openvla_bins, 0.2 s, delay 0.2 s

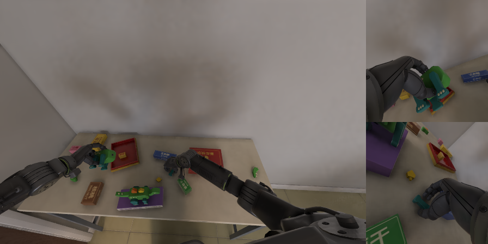R -66 277 765, 0 71 70, -93 -26 27, 31, tips 12 17 104, 20 60 106, 6 61 105, -8 34 53, -18 33 47. L -344 144 570, 36 41 83, 9 88 -47, 43, tips 13 -12 105, 19 -68 105, 5 -68 105, -8 -24 62, -17 -27 66. Base. Camera 745, 0 -72 -70

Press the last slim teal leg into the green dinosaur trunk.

129 126 124 128 128 128 92 128 128 128 128 128 128 128 128 128 128 128 128 128 128 128 138 131 135 126 126 133 89 128 128 128 128 128 128 128 128 128 128 128 128 128 128 128 128 128 128
